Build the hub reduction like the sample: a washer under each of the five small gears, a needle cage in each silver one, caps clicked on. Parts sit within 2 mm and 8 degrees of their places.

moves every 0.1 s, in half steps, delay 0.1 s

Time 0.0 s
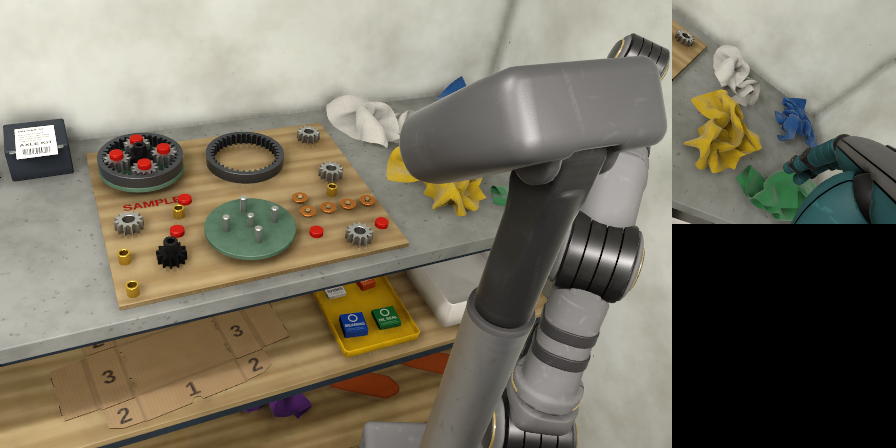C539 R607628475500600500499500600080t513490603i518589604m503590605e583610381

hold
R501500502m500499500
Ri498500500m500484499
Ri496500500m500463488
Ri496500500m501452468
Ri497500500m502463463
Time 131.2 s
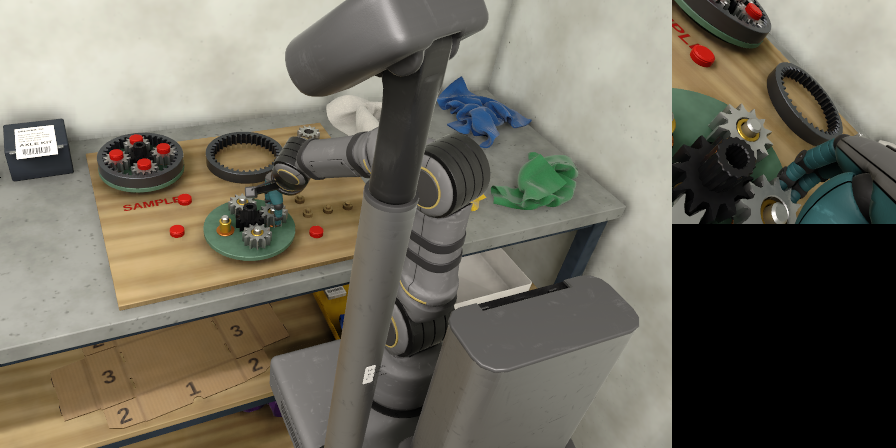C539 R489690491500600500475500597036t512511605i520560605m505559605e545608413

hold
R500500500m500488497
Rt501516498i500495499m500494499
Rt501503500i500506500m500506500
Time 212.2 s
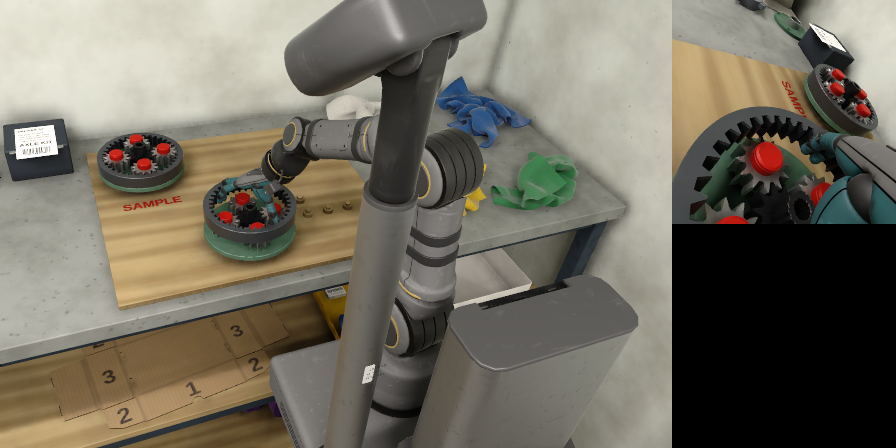C539 R478687481501599487416508554080t501483597i517610590m503612591e544608417

R500504500500500500500t511466465
R501504502
R501504502t511466465m495517484
R503502501i511514486
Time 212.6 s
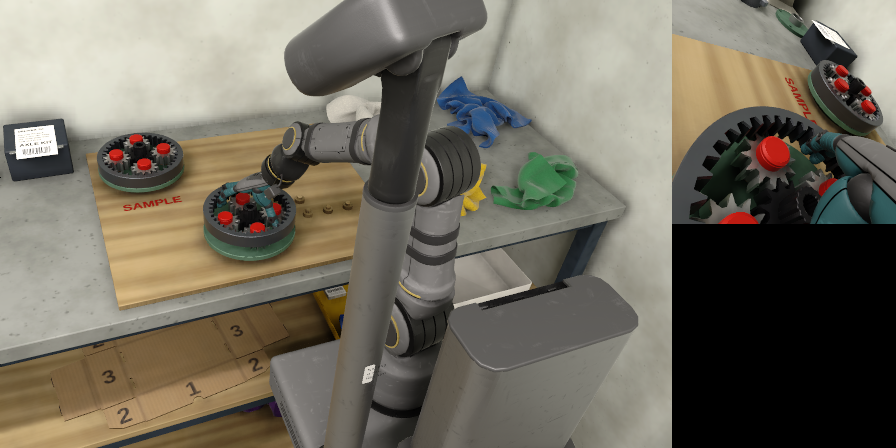C539 R478689481501599486417508554080t501483597i517610590m503612591e543608418

Rt511466464
Rt511466464i511514485
Rt511466464
Rt511466464m495516484
Rt511466465
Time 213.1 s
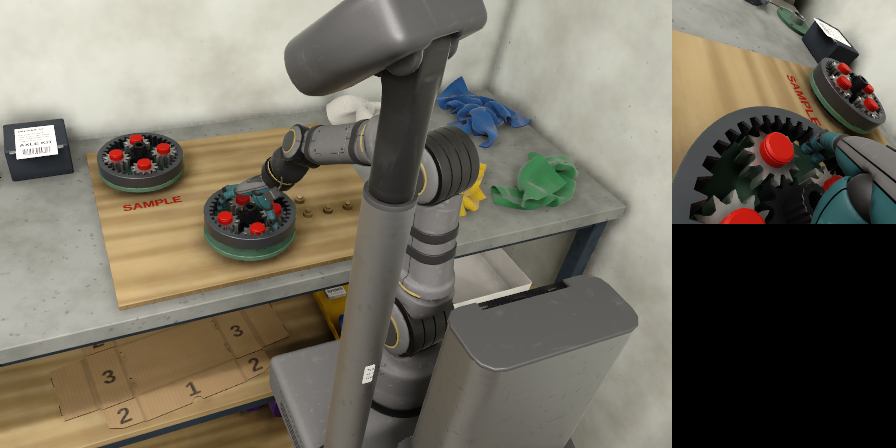C539 R478690481501599486417508554080t501483597i518609589m503611591e543608418

R501496502i511515486m495516485
R500502500t511466465
R500508500m496517485
R502508499t511466465
R503508501i511515484
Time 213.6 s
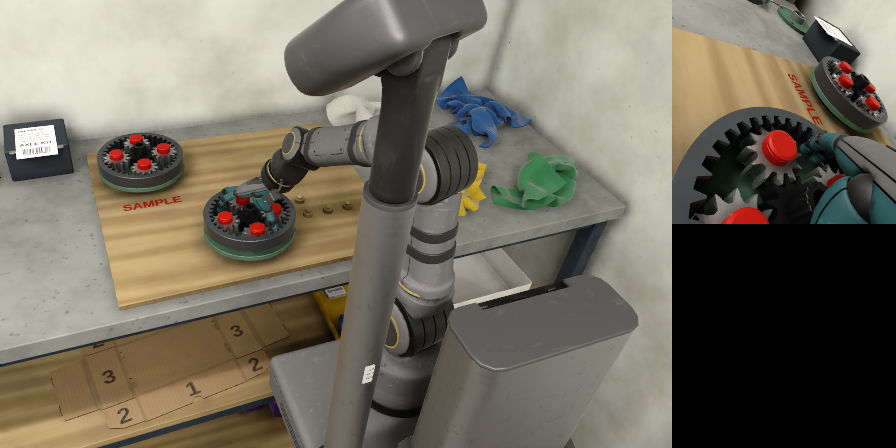C539 R478692481501599487417508554080t501483597i518609591m503611591e542608419

R503508501t510466464
R501506502t510466464i510516483
Rt511466464
R501500502500498500500t511466465
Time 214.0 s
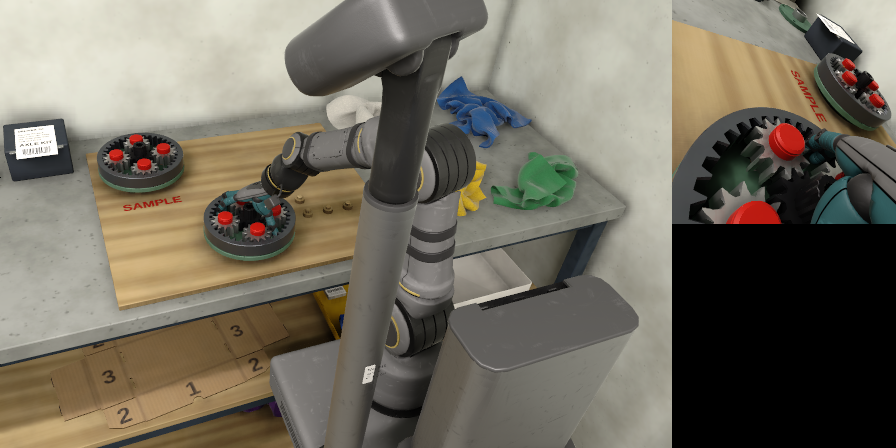C539 R478694481500599487416507555080t501483597i520609590m503611591e542608420

hold
Rt511466464i508516483m496516485
R500498500t511466464i507517483
R501498502499498498500t512481490i501506496m499505497
R502498506500492500500t512492498i499499501m500499500
